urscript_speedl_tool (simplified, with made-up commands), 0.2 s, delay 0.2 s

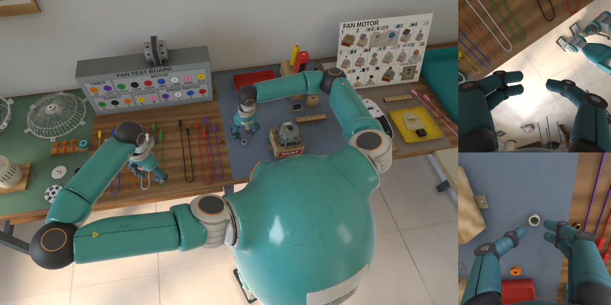R 54 1011 704, -1 100 0, -99 -1 -16, 29, tips 0 -24 145, 12 23 146, -12 23 146. L -258 866 438, 1 100 -1, 90 -1 -44, 32, tips 0 25 130, 12 -24 131, -12 -24 131. Base. Camera 1068, -1 85 52, 100 1 0

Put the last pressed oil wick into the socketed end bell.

right: speedl(in_tool([0.004, -0.003, 0.095, -0.05, -0.01, 0.00]), a=5)
right: rq_move(204)
right: set_thumb([0.000, 0.011, 0.000])
right: set_index([0.000, -0.015, 0.000])
right: set_middle([0.000, -0.010, 0.002])
left: speedl(in_tool([0.000, 0.000, 0.000, 0.00, 0.00, 0.00]), a=5)
left: rq_move(190)
left: set_thumb([0.000, 0.000, 0.000])
left: set_index([0.000, 0.000, 0.000])
left: set_middle([0.000, 0.000, 0.000])
set_base([0.000, 0.000, 0.00])
